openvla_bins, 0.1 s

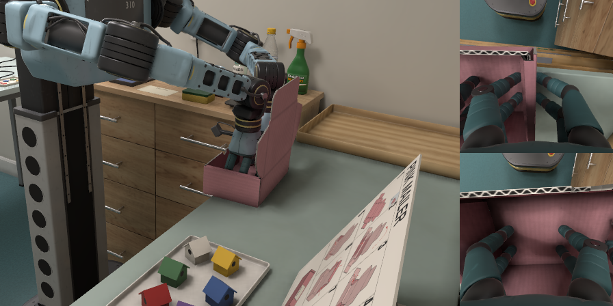R 33 67 1119, -5 92 39, 45 -33 83, 67, tips 19 -42 131, 19 41 131, -19 41 131, -19 -42 131. L 86 11 1243, -5 92 39, 40 -34 85, 16, tips 19 4 130, 19 -29 130, -19 -29 130, -19 4 129. Base. Camera 1313, 5 -92 -39

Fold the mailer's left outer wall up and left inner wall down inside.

128 128 128 128 128 128 120 128 128 128 128 128 128 128 129 127 128 128 128 128 128 128 128 128 128 0 128 128 128 128 127 129 128 126 129 128 129 129 128 128 128
